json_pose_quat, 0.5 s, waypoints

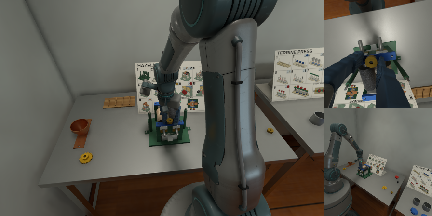R 453 89 155, 0 0 -100, 44 90 0, 38. Base. Camera -80 147 713, 74 -6 -67, -9 -100 -2
{"arm": {"position": [0.453, 0.089, 0.155], "rotation": [0.001, 0.224, 0.975, -0.001], "gripper": 0.038}, "base": [0.000, 0.000, 0.000]}

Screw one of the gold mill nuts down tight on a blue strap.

{"arm": {"position": [0.434, 0.087, 0.155], "rotation": [0.000, -0.357, 0.934, 0.001]}}
